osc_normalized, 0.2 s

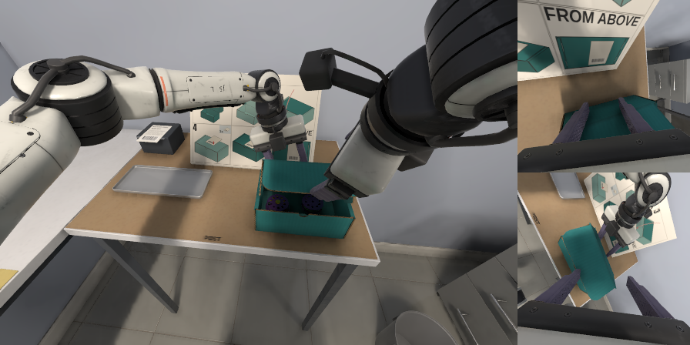R 438 -76 219, 61 4 -79, 72 -46 53, 110. L 579 -10 59, 3 -35 -94, 6 -94 35, 70. Head 10 41. Camera 152 14 436, 74 13 -66, 17 -99 0

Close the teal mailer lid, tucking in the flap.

[0.017, -0.002, -0.090, -0.001, -0.045, 0.002, -0.72, 0.000, 0.000, 0.000, 0.000, 0.000, 0.000, -0.72, 0.000, 0.000]
